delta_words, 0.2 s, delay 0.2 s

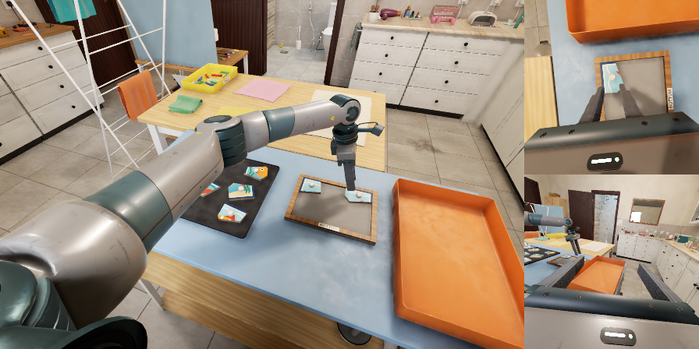R 528 365 -22, 8 7 99, 100 3 -8, 128. L 290 562 572, 30 95 -9, -30 0 -96, 38. Base. Head 26 43. Camera 637, 0 68 74, 100 0 0

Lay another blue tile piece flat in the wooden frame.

R right 0 tipaway 0 L left 126 up 5 away 50 tipnear 1 ccw 14 tipright 1 B500500500 E499500
